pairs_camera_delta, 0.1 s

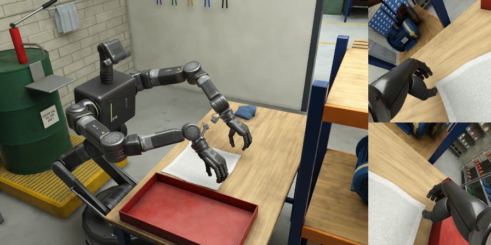R 132 221 1385, 4 86 50, 87 22 -45, 37, tips 15 21 124, 21 73 125, 4 73 125, -12 74 122, -28 76 109. L 256 111 1563, 5 86 51, -88 -20 43, 37, tips 15 -21 124, 21 -73 125, 4 -73 125, -13 -74 122, -28 -76 110. Base. Camera 953, -5 -87 -50

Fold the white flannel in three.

R: position x=+4 y=+0 z=+0 rotation rx=-0.2 ry=+0.3 rz=-0.4 grip=+1 thumb thumb_x=+0 thumb_y=+0 thumb_z=+0 index index_x=+0 index_y=+0 index_z=+0 middle middle_x=+0 middle_y=-1 middle_z=+0 ring ring_x=+0 ring_y=+0 ring_z=+0 little little_x=+0 little_y=+0 little_z=+0 | L: position x=+2 y=+2 z=-4 rotation rx=-0.3 ry=+1.3 rz=+0.5 grip=+1 thumb thumb_x=+0 thumb_y=+0 thumb_z=+0 index index_x=+0 index_y=+0 index_z=+0 middle middle_x=+0 middle_y=+0 middle_z=-1 ring ring_x=+0 ring_y=+0 ring_z=+0 little little_x=+0 little_y=+0 little_z=+0 | base forward=+0 left=+0 turn_left=+0.0
